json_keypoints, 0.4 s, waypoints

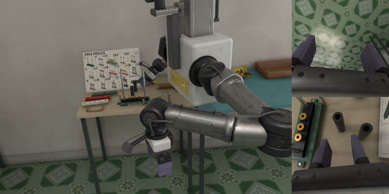R 96 -652 842, 79 -1 -62, -1 -100 0, 42. L 340 420 1048, 0 0 -100, 0 -100 0, 94. Base. Camera 545 1091 1628, -23 -86 -45, -95 30 -8
{"right": {"points": [1.8, -650.8, 916.3, 96.5, -621.3, 842.1, 95.7, -683.1, 842.3]}, "left": {"points": [340.2, 419.9, 1168.2, 340.2, 362.9, 1048.2, 340.1, 476.9, 1048.2]}, "base": [0.0, 0.0, 0.000]}

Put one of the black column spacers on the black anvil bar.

{"right": {"points": [72.2, -652.4, 891.3, 167.1, -622.9, 817.2, 166.3, -684.7, 817.4]}, "left": {"points": [340.4, 419.8, 1168.5, 340.4, 362.8, 1048.5, 340.4, 476.8, 1048.5]}, "base": [-0.1, 0.0, 0.000]}
